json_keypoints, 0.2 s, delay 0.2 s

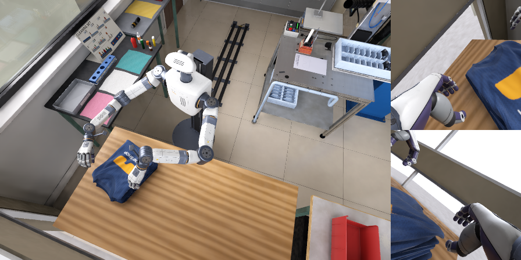R 815 -153 133, 52 52 -68, 48 48 73, 48, tips 15 15 124, 21 79 125, 4 79 125, -13 79 121, -28 81 110. L 691 181 203, 0 -1 -100, -100 1 0, 50, tips 14 -14 124, 21 -79 125, 4 -79 125, -13 -80 121, -28 -81 110. Base. Camera 703 627 1333, -36 -31 -88, -64 77 -1
{"right": {"points": [753.3, -214.7, 214.6, 798.9, -169.1, 107.8, 831.9, -136.3, 157.8], "thumb": [15.1, 15.3, 124.3], "index": [21.0, 78.6, 125.0], "middle": [3.5, 78.7, 125.2], "ring": [-12.5, 78.8, 121.2], "little": [-27.7, 80.9, 109.6]}, "left": {"points": [690.7, 181.2, 322.6, 656.1, 180.9, 202.5, 726.1, 180.3, 202.7], "thumb": [14.4, -14.1, 124.4], "index": [21.1, -79.1, 125.0], "middle": [3.7, -79.0, 125.2], "ring": [-12.6, -79.7, 121.3], "little": [-28.0, -81.2, 109.5]}, "base": [0.0, 0.0, 0.000]}

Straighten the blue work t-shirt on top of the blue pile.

{"right": {"points": [732.9, -205.6, 250.8, 767.9, -175.4, 134.7, 813.4, -144.0, 177.8], "thumb": [15.2, 15.2, 124.3], "index": [20.9, 79.7, 125.0], "middle": [3.6, 79.8, 125.2], "ring": [-12.5, 79.6, 121.2], "little": [-27.7, 81.7, 109.6]}, "left": {"points": [690.5, 181.4, 322.7, 655.8, 181.1, 202.5, 726.0, 180.5, 202.8], "thumb": [14.6, -13.8, 124.4], "index": [21.1, -79.3, 125.0], "ring": [-12.6, -79.8, 121.3], "little": [-27.9, -81.4, 109.5]}, "base": [0.0, 0.0, 0.001]}
